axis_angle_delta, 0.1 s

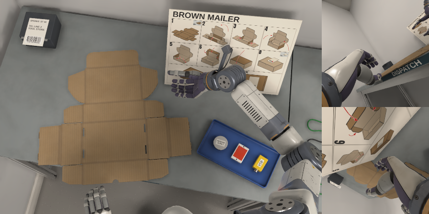R 603 -173 117, 48 87 -15, 0 -17 -99, 80, tips 15 -1 124, 21 94 126, 4 95 125, -13 95 122, -28 96 107. L 311 165 36, 92 -3 -39, -38 4 -92, 29, tips 15 -25 124, 21 -69 125, 4 -69 125, -12 -70 122, -27 -72 109. Camera 129 4 1245, 32 -9 -94, -29 -96 -1

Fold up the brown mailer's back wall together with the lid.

right position: 0.1 0.5 -4.0; rotation: 0.75 0.65 -0.10 1.3; gripper: 8.0; thumb: 0.0 -0.1 0.0; index: 0.0 -0.1 0.0; middle: 0.0 0.0 0.0; ring: 0.0 0.0 0.0; little: 0.0 0.0 0.0
left position: 0.4 -0.3 -2.7; rotation: -0.24 -0.25 -0.94 9.6; gripper: 3.0; thumb: 0.0 0.0 0.0; index: 0.0 0.0 0.0; middle: 0.0 0.0 0.0; little: 0.0 0.0 0.0
